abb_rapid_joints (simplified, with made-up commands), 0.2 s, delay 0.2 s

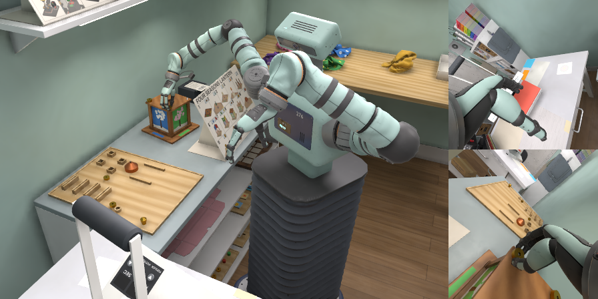R joints 66 128 -109 90 -26 55 71, 239 -627 171, 0 0 -100, 91 42 0, 16, tips 13 24 104, 20 53 105, 5 53 105. L joints 114 80 -65 97 131 -113 82, 470 259 512, 0 0 -100, -100 0 0, 81, tips 13 10 103, 18 -89 104, 3 -90 105. Torso joints 308. Base. Camera 952 886 1036, -46 -69 -55, -83 55 0
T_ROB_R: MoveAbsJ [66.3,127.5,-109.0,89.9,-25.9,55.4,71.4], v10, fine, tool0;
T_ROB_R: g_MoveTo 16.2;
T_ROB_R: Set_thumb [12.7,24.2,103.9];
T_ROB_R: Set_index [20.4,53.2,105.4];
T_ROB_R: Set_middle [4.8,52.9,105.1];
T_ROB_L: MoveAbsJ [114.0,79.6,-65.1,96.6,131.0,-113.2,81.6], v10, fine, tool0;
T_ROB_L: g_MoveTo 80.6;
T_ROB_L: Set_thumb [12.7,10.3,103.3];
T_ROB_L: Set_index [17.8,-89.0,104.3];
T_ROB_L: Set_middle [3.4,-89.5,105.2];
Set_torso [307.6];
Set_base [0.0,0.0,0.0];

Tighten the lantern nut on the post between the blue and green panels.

T_ROB_R: MoveAbsJ [62.6,131.0,-106.5,97.0,-21.7,40.8,87.4], v150, fine, tool0;
T_ROB_R: g_MoveTo 0.6;
T_ROB_R: Set_thumb [14.8,45.9,95.5];
T_ROB_R: Set_index [18.4,39.2,100.4];
T_ROB_R: Set_middle [4.5,41.4,99.5];
T_ROB_L: MoveAbsJ [114.0,79.5,-65.1,96.5,130.9,-113.2,81.6], v10, fine, tool0;
Set_base [-0.1,0.0,0.0];
